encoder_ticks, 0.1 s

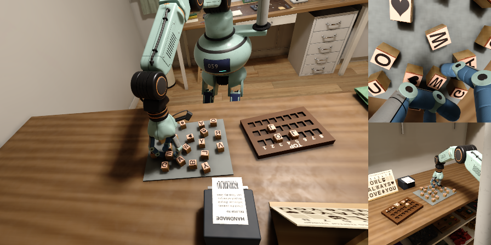R joints 3 62 50 2 56 -13, 686 -33 852, 10 2 -100, 98 16 10, 39, tips 0 28 103, 23 14 146, -23 14 146. Torso joints 289. Camera 1024 230 1356, -64 -35 -68, -32 93 -17
2084,2754,2613,2074,2684,1895,39,0,28,103,23,14,146,-23,14,146,289

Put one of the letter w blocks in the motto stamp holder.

2084,2754,2614,2074,2683,1895,37,0,28,102,20,12,146,-20,12,146,289
